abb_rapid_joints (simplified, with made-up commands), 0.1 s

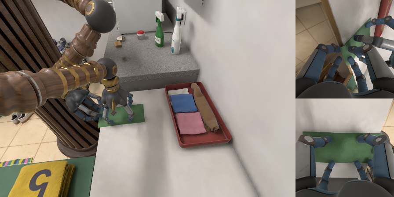R joints 34 91 -118 120 76 -65 -73, 522 -90 840, -1 1 -100, -95 31 1, 113, tips 0 -67 179, 66 -1 179, 0 66 179, -67 -1 179. L joints -25 86 -135 120 45 -103 29, 405 -121 826, 76 7 -64, 40 74 54, 35, tips 0 28 179, 28 0 178, 0 -27 178, -27 0 178. Torso joints 344. Base. Camera 834 -444 1419, -26 62 -74, 94 33 -5
T_ROB_R: MoveAbsJ [33.9,90.5,-118.3,119.5,76.0,-65.1,-73.5], v10, fine, tool0;
T_ROB_R: g_MoveTo 113.5;
T_ROB_R: Set_thumb [0.0,-66.6,178.7];
T_ROB_R: Set_index [66.5,-0.5,179.1];
T_ROB_R: Set_middle [0.1,66.4,178.8];
T_ROB_R: Set_ring [-67.1,-0.5,178.8];
T_ROB_L: MoveAbsJ [-24.9,86.2,-134.5,120.1,45.3,-103.2,29.0], v10, fine, tool0;
T_ROB_L: g_MoveTo 35.2;
T_ROB_L: Set_thumb [0.0,27.5,178.7];
T_ROB_L: Set_index [27.7,-0.1,178.3];
T_ROB_L: Set_middle [0.1,-27.3,178.4];
T_ROB_L: Set_ring [-27.3,-0.1,178.4];
Set_torso [343.6];
Set_base [0.0,0.0,0.0];

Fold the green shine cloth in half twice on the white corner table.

T_ROB_R: MoveAbsJ [34.0,90.4,-118.4,119.7,75.7,-65.0,-73.3], v20, fine, tool0;
T_ROB_R: g_MoveTo 113.3;
T_ROB_R: Set_thumb [0.0,-66.8,178.7];
T_ROB_R: Set_index [67.1,1.0,178.9];
T_ROB_R: Set_middle [0.2,66.0,178.8];
T_ROB_R: Set_ring [-67.1,0.5,178.8];
T_ROB_L: MoveAbsJ [-24.7,86.4,-134.4,120.7,45.4,-103.5,29.1], v30, fine, tool0;
T_ROB_L: g_MoveTo 28.1;
T_ROB_L: Set_thumb [0.0,22.9,179.2];
T_ROB_L: Set_index [24.1,-0.1,178.8];
T_ROB_L: Set_middle [0.1,-24.3,178.8];
T_ROB_L: Set_ring [-24.4,-0.1,178.7];
Set_base [0.1,0.0,0.0];
